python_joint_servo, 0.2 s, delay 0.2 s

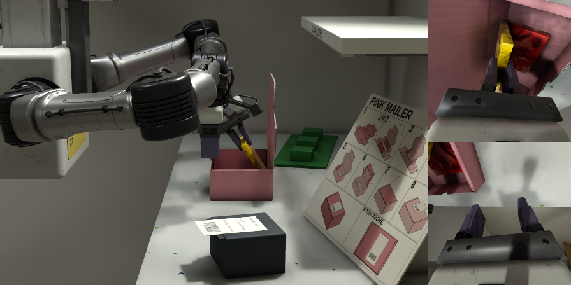R joints 101 42 -89 125 103 -80 83, 400 -105 152, 0 21 -98, 0 -98 -21, 60. L joints 108 28 -105 124 67 -80 9, 478 66 120, 53 -1 -85, -85 0 -53, 12. Torso joints 284. Base. Camera 432 -1612 502, -2 97 -22, 100 1 0
right.servo_j([1.765, 0.728, -1.546, 2.182, 1.805, -1.405, 1.456])
right.gripper.move(0.060)
left.servo_j([1.878, 0.496, -1.827, 2.166, 1.174, -1.389, 0.163])
left.gripper.move(0.012)
torso.move(0.284)
base.move(0.000, 0.000, 0.000)

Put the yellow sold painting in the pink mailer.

left.servo_j([1.868, 0.494, -1.834, 2.162, 1.160, -1.384, 0.164])
left.gripper.move(0.052)
